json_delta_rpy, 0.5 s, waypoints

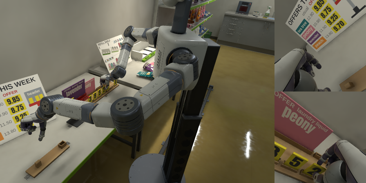R 424 -377 72, 13 -13 -98, 74 -65 18, 8, tips 15 30 124, 15 63 125, 6 43 74, -10 41 65, -21 39 60. L 705 250 191, 17 20 -97, -82 57 -2, 32, tips 15 -14 124, 15 -79 125, 6 -43 74, -10 -40 66, -21 -39 60. Base. Camera 382 920 831, -14 -84 -52, -99 12 8

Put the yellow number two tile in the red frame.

{"right": {"position": {"x": 0.1, "y": 0.0, "z": 0.0}, "grip": 0.00, "thumb": {"thumb_x": 0.1, "thumb_y": 8.0, "thumb_z": 0.0}, "index": {"index_x": 1.3, "index_y": -10.6, "index_z": 0.2}, "middle": {"middle_x": -0.2, "middle_y": -0.6, "middle_z": -0.3}, "ring": {"ring_x": 0.0, "ring_y": 0.0, "ring_z": 0.1}, "little": {"little_x": 0.3, "little_y": 0.0, "little_z": 0.1}}, "left": {"position": {"x": 0.0, "y": 0.1, "z": 0.0}, "grip": 0.34, "thumb": {"thumb_x": 0.0, "thumb_y": -0.1, "thumb_z": 0.0}, "index": {"index_x": 0.0, "index_y": 0.1, "index_z": 0.0}, "middle": {"middle_x": 0.0, "middle_y": -0.1, "middle_z": -0.6}, "ring": {"ring_x": 0.0, "ring_y": 0.0, "ring_z": -0.5}, "little": {"little_x": 0.2, "little_y": 0.1, "little_z": 0.0}}, "base": {"forward": -0.1, "left": -0.1, "turn_left": 0.0}}
